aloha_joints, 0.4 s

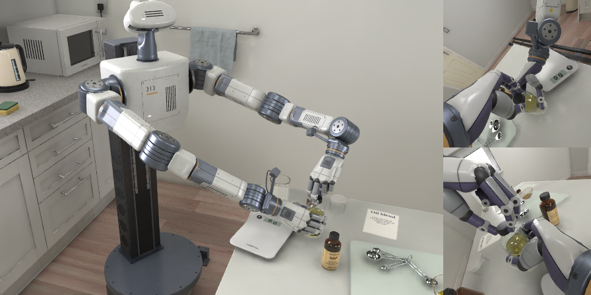R joints 77 -3 -120 48 -34 -13 -147, 716 185 70, 13 90 -43, 99 -15 0, 47, tips 17 15 124, 21 75 125, 4 78 125, -12 79 121, -27 73 109. L joints 76 18 -50 34 88 -84 -70, 714 176 142, 0 0 -100, -18 98 0, 22, tips 15 -28 124, 23 -64 125, 5 -66 125, -10 -43 56, -22 -42 51. Torso joints 637. Base. Camera 1339 -783 844, -67 60 -44, 66 75 2
[1.320, 0.316, -0.872, 0.598, 1.532, -1.466, -1.225, 0.22, 0.015, -0.028, 0.124, 0.023, -0.064, 0.125, 0.005, -0.066, 0.125, -0.010, -0.043, 0.056, -0.022, -0.042, 0.051, 1.352, -0.058, -2.087, 0.836, -0.602, -0.232, -2.562, 0.49, 0.017, 0.015, 0.124, 0.021, 0.075, 0.125, 0.004, 0.078, 0.125, -0.012, 0.079, 0.121, -0.027, 0.073, 0.109, 0.637, 0.000, 0.000, 0.000]

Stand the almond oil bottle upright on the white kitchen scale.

[1.323, 0.312, -0.872, 0.589, 1.532, -1.467, -1.230, 0.37, 0.015, -0.019, 0.124, 0.024, -0.073, 0.125, 0.005, -0.075, 0.126, -0.010, -0.042, 0.058, -0.022, -0.041, 0.052, 1.343, -0.057, -2.074, 0.830, -0.621, -0.228, -2.559, 0.33, 0.016, 0.061, 0.108, 0.021, 0.051, 0.119, 0.005, 0.065, 0.122, -0.012, 0.072, 0.121, -0.027, 0.073, 0.109, 0.637, 0.000, 0.000, 0.000]
